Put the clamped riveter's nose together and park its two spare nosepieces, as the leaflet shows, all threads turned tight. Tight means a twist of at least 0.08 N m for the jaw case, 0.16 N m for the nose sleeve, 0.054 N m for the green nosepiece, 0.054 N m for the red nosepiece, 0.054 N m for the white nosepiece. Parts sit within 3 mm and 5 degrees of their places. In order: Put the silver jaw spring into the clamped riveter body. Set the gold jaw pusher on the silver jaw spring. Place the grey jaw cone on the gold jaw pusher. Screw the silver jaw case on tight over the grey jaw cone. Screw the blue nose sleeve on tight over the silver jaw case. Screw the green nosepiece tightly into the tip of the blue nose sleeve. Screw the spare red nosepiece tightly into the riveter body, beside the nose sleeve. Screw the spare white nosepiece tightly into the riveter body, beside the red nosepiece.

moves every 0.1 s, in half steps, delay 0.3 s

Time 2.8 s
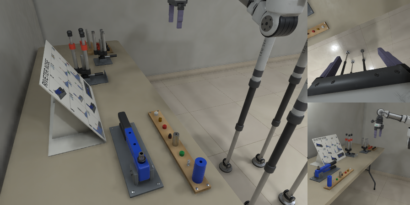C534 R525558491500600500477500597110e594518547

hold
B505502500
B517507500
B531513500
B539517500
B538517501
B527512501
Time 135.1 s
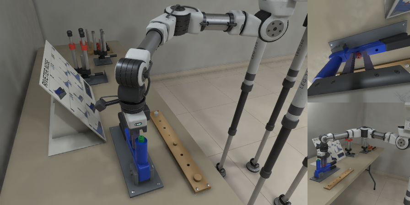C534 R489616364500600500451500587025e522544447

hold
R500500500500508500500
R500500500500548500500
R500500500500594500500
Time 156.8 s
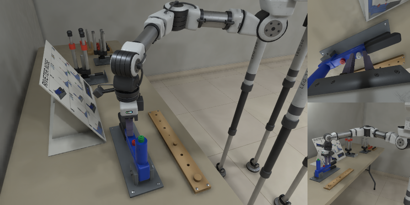C534 R484616377500600500463500593025e521542458

hold
hold
R500500500500510500500
R500500500500550500500
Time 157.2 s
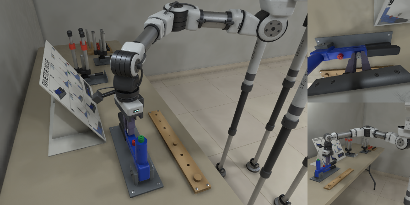C534 R484616377500600500451500587015e521542458

R500500500500594500500
R500500500500618500500
R500500500500624500500
R500500500500624500500
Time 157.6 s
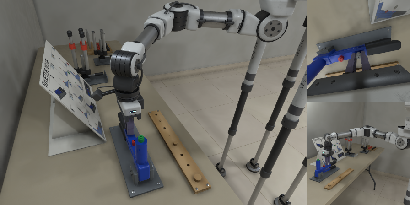C534 R484616377500600500483500598015e521542458

R500500500500624500500e501482494
R500500500500624500500
R500500500500624500500
R500500500500624500500
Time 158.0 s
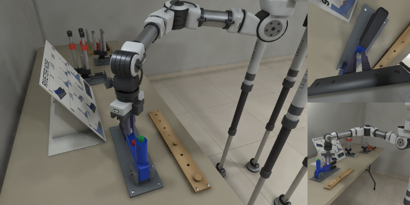C534 R484616377500600500565500576015e521540457

R500500500500624500500
R500500500500624500500
R500500500500624500500
R500500500500624500500
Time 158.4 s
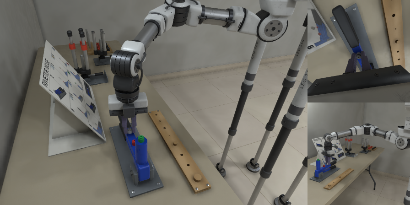C534 R484616377500600500600500497015e522537457

R498500500500624500500
R498500500500624500500
R498500500500624500500
R498500500500624500500
